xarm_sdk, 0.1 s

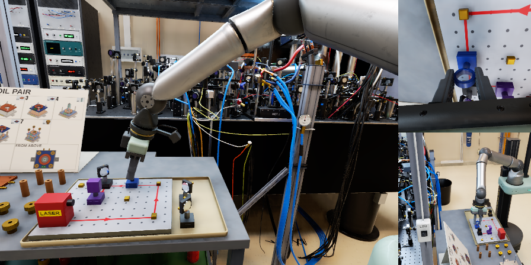R 479 -464 63, 28 -14 -95, -1 99 -14, 31. Camera 357 80 334, -12 -96 -27, -99 11 4
arm.set_servo_cartesian([479.4, -464.4, 62.9, -171.4, 16.0, -176.9])
arm.set_gripper_position(236)

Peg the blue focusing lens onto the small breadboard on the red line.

arm.set_servo_cartesian([479.3, -464.4, 60.2, -171.4, 16.0, -177.0])
arm.set_gripper_position(0)
